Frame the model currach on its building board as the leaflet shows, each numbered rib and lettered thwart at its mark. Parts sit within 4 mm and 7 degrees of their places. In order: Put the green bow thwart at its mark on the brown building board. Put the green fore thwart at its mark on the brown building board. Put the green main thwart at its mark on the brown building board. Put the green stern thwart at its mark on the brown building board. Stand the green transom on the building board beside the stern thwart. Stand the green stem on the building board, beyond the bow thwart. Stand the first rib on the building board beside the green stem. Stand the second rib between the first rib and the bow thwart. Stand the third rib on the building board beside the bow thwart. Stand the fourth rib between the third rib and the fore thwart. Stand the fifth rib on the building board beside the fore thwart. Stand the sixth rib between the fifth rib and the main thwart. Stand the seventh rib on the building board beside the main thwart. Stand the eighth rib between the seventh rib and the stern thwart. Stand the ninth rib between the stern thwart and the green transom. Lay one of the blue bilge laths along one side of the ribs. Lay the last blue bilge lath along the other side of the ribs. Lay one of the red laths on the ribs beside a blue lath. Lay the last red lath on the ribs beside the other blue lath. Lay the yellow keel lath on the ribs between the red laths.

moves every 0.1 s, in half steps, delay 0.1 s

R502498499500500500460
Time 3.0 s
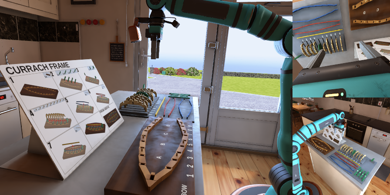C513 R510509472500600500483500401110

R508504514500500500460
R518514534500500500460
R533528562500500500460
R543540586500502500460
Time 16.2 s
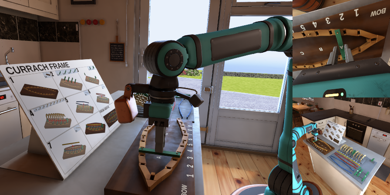C513 R511562369500600500479500402021

R524450593
R527466614
R529480625
R531488628
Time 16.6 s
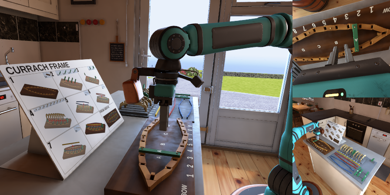C513 R515554385500600500479500402021

R532494630
R532496630
R531500631
R531502631
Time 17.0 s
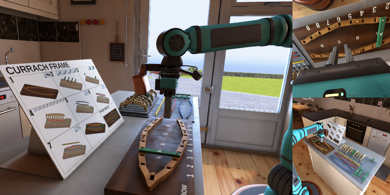C513 R520553408500600499479499402021

R531506631
R531506631
R529506630
R529504630
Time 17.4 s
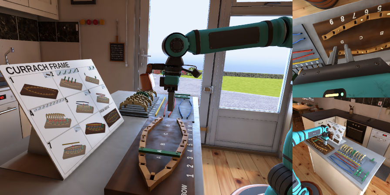C513 R525554430500600499479499402021

R532504630
R532506630
R532506630
R531506631
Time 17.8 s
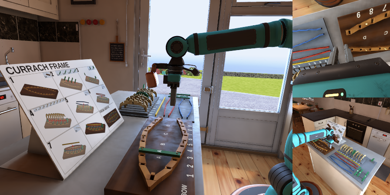C513 R531555453500600499479499402021

R531506631
R531506631
R531506628
R529506630
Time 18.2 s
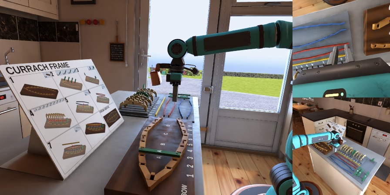C513 R536557476500600499479499402021

R529508630
R531508631
R531508631
R529508630
